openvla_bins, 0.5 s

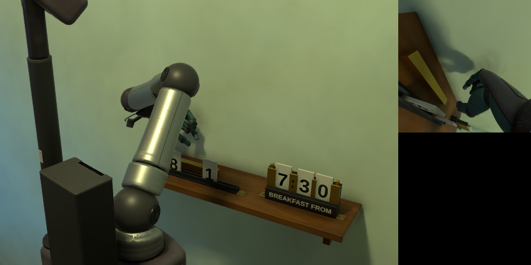R -25 23 1889, 63 77 -7, 52 -36 77, 20, tips 15 23 124, 15 72 125, 6 43 74, -10 40 66, -21 39 60. Camera 935, 0 -90 -43

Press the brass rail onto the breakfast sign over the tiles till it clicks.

124 164 147 127 128 128 52 128 128 128 128 128 128 128 128 128 128 128 128 128 128 128
